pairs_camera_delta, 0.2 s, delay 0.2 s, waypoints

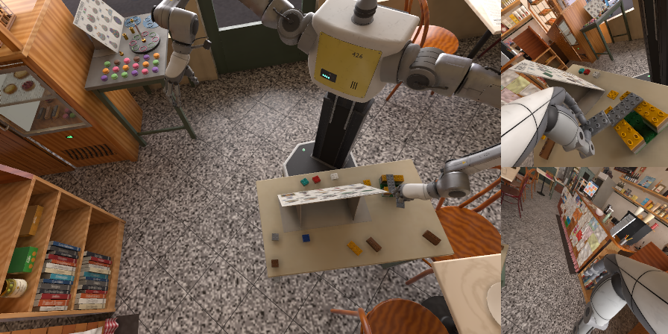R -238 -280 980, 11 46 88, -58 75 -32, 104, tips 9 -10 133, 25 112 135, 6 113 135, -11 113 131. L 672 135 1161, 11 46 88, 98 12 -18, 5, tips 17 -36 123, 18 -67 124, 7 -49 68, -11 -47 60. Base. Camera 1268, -11 -45 -88

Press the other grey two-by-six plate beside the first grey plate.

R: position x=+0 y=+0 z=+0 rotation rx=+0.3 ry=-0.1 rz=+0.1 | L: position x=+20 y=-59 z=+22 rotation rx=-0.2 ry=-1.3 rz=-2.7 grip=-5 thumb thumb_x=+1 thumb_y=-8 thumb_z=-3 index index_x=+1 index_y=+8 index_z=-3 middle middle_x=+0 middle_y=+0 middle_z=+0 ring ring_x=+0 ring_y=+0 ring_z=+0 | base forward=-1 left=+0 turn_left=+0.0
